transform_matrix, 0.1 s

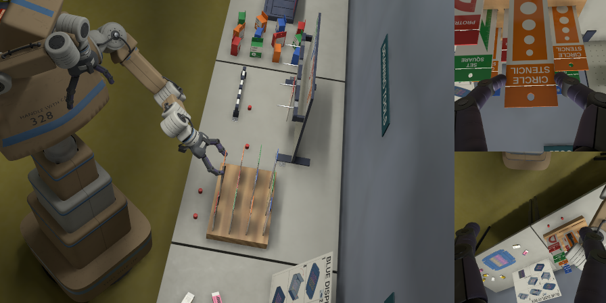R 253 48 538, 9 0 -100, 0 100 0, 126, tips 0 -74 146, 0 74 147. L 565 312 243, 57 41 -71, -59 81 0, 61, tips 0 39 146, 0 -38 147. Base. Camera 1207 -453 1729, -36 45 -82, 70 71 7
right matrix: -0.996 0.000 0.092 0.253 0.000 1.000 -0.001 0.048 -0.092 -0.001 -0.996 0.538; gripper: 0.126; thumb: 0.000 -0.074 0.146; index: 0.000 0.074 0.147
left matrix: -0.572 -0.588 0.571 0.565 -0.419 0.809 0.412 0.312 -0.705 -0.004 -0.709 0.243; gripper: 0.061; thumb: 0.000 0.039 0.146; index: 0.000 -0.038 0.147
base: 0.000 0.000 0.000

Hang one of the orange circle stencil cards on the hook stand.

right matrix: -0.996 0.000 0.093 0.253 0.000 1.000 -0.001 0.049 -0.093 -0.001 -0.996 0.538
left matrix: -0.571 -0.591 0.570 0.540 -0.419 0.807 0.417 0.355 -0.706 -0.001 -0.708 0.252; gripper: 0.046; thumb: 0.000 0.027 0.144; index: 0.000 -0.022 0.144
